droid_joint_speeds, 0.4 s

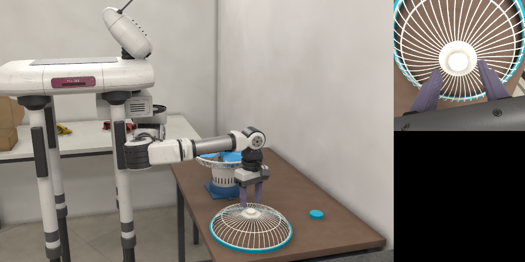R joints 109 97 -84 110 -81 93 72, 520 -372 108, 0 0 -100, -94 -34 0, 52. Torso joints 629. Base. Camera 56 -1466 710, 24 93 -29, 97 -25 -1

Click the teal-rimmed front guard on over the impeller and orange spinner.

[-0.02, -0.06, -0.10, 0.00, -0.09, -0.07, 0.00, 0.53, 0.000, 0.000, 0.000, 0.000]
